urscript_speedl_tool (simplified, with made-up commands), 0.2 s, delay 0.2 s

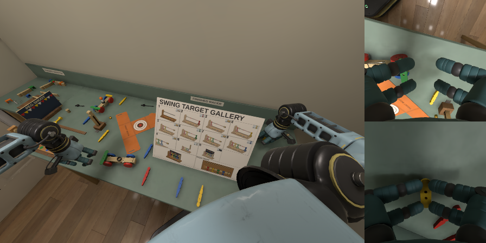R 442 600 368, 0 100 0, -93 0 -37, 6, tips 19 -11 108, 19 12 108, -19 12 107, -19 -10 108. L -414 531 224, 0 100 0, -100 0 5, 26, tips 19 21 109, 19 -21 109, -19 -21 109, -19 21 109. Base. Head -32 50. Camera 619, 0 77 64, 100 0 0

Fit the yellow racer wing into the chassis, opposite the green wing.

right: speedl(in_tool([-0.140, 0.062, -0.202, 0.01, -0.02, -0.70]), a=5)
right: rq_move(255)
right: set_thumb([0.000, 0.006, -0.007])
right: set_index([0.000, -0.005, -0.004])
right: set_middle([0.000, 0.000, 0.000])
right: set_ring([0.000, 0.005, -0.004])
left: speedl(in_tool([0.000, 0.000, 0.000, 0.00, 0.00, 0.00]), a=5)
left: rq_move(196)
left: set_thumb([0.000, 0.000, 0.000])
left: set_index([0.000, 0.000, 0.000])
left: set_middle([0.000, 0.000, 0.000])
left: set_ring([0.000, 0.000, 0.000])
set_base([0.000, 0.000, 0.00])
set_head([0.00, 0.00])
